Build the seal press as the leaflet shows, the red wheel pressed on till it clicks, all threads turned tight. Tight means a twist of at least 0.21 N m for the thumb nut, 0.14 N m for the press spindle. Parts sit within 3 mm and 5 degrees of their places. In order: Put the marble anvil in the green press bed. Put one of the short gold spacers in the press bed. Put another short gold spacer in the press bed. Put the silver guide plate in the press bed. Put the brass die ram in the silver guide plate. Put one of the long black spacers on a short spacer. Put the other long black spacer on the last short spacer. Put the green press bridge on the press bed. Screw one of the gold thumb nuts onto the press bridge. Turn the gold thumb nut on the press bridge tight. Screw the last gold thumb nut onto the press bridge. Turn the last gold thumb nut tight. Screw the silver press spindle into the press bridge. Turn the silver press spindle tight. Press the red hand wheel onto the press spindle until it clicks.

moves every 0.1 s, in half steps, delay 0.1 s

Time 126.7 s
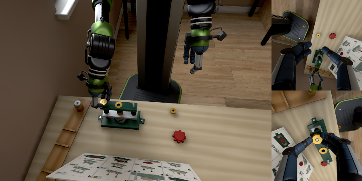C553 R465662356501600501544499590020t500481645i512517646m488519647e465584455 L547625369500600500507500400027t500523645i512478646m488478647e582579464

R499498503499634503500t500511496i500494498m500491497
R499498503499640503500t500512496i500494498m500490497
R499498503501642502500i500493498
R499498503500642500500t500512495i500493497m500489496
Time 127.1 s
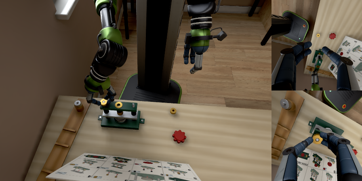C553 R465662357501600500595499533019t500482645i512516646m488519647e467582446 L547625369500600500507500400027t500523645i512478646m488478647e582579464

R499498503500644500500
R499498503500644500500
R499498503501644502500t500512496
R501498502502642499500
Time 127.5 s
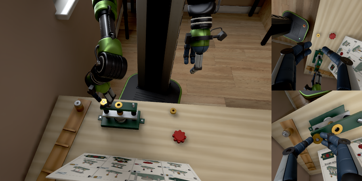C553 R465663357501600499587499451019t500482644i512517646m488519647e469577431 L547625369500600500507500400027t500523645i512478646m488478647e582579464

R501498502502642499500
R501498502502642499500
R501498502502644499500
R501498502501644497500
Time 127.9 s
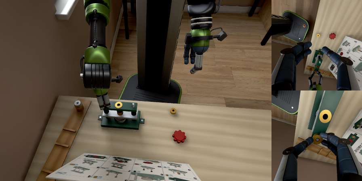C553 R465663357499600499521500402018t500482645i512517646m488519646e466571419 L547625369500600500507500400027t500523645i512478646m488478647e583579464

R499498503499644498500
R498498501499644498500
R498498501499644498500
R498498501498644497500
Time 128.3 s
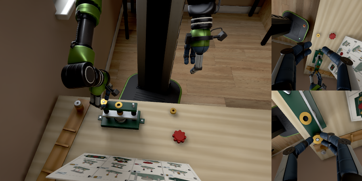C553 R465663357498600500441499419018t500482645i512517646m488519646e461572421 L547625369500600500507500400027t500523645i512478646m488478647e583579464

R498498501496644498500
R498498501496646498500
R498498501497646499500
R498498501497646499500
